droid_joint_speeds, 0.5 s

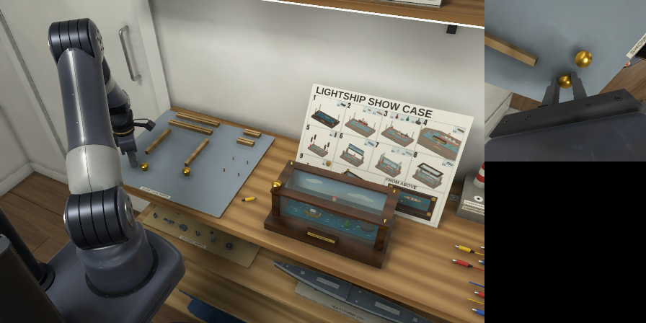R joints -39 53 85 1 42 82, 426 302 27, -1 1 -100, -69 -72 0, 25. Torso joints 575. Base. Camera -258 -539 877, 64 40 -66, 48 -88 -6

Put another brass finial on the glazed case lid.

[0.00, -0.16, 0.00, 0.00, 0.15, 0.00, 1.00, 0.000, 0.000, 0.000, 0.000]
